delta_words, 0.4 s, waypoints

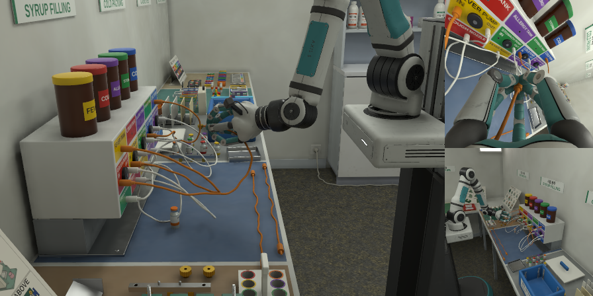R -32 333 1140, -82 26 51, 54 6 84, 8, tips 0 -13 143, 11 -4 143, 7 9 142, -6 10 143, -12 -4 143. Base. Camera 1375, -1 33 94, 100 2 0

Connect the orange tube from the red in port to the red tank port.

R left 81 up 19 near 48 tipaway 16 ccw 25 tipright 2 close 1t500518488i475508480m485479480r514478480l525508479
